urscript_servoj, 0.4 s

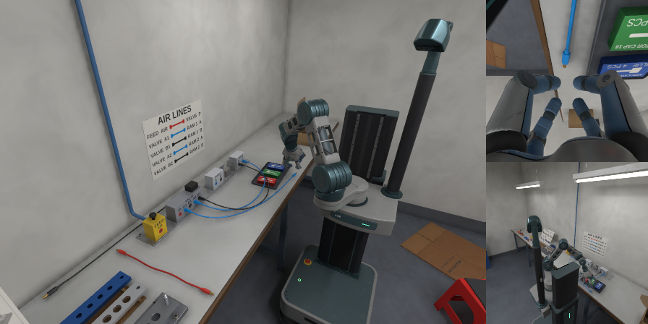R joints 22 103 29 112 28 15 -6, -172 -341 91, -56 -2 -83, -56 -73 40, 34, tips 0 -27 158, 27 0 157, 0 27 157, -26 0 158. Torso joints 553. Base. Camera 1150 93 822, -76 -45 -47, -51 86 -1
servoj([0.3884, 1.8056, 0.4986, 1.9502, 0.4805, 0.2684, -0.1032])
rq_move(200)
set_thumb([0.000, -0.027, 0.158])
set_index([0.027, 0.000, 0.157])
set_middle([0.000, 0.027, 0.157])
set_ring([-0.026, 0.000, 0.158])
set_torso([0.553])
set_base([0.000, 0.000, 0.0000])

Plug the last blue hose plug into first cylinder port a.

servoj([0.4053, 1.7957, 0.6441, 1.9466, 0.4678, 0.1431, -0.0349])
set_index([0.027, 0.000, 0.158])
set_base([0.000, 0.000, 0.0003])
